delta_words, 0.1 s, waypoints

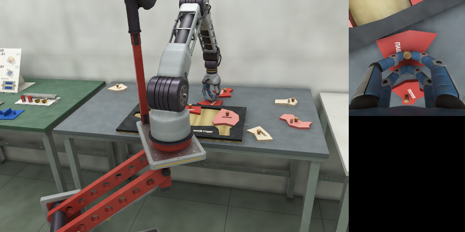R 167 705 1594, 1 100 1, -82 0 57, 12, tips 18 -12 146, 18 15 146, -18 6 146, -18 -5 146. Base. Camera 739, -3 45 89, 100 6 0

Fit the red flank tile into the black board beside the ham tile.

R right 0 tipaway 0 close 11t500520488i500470483m500470480r500531479 B501500500
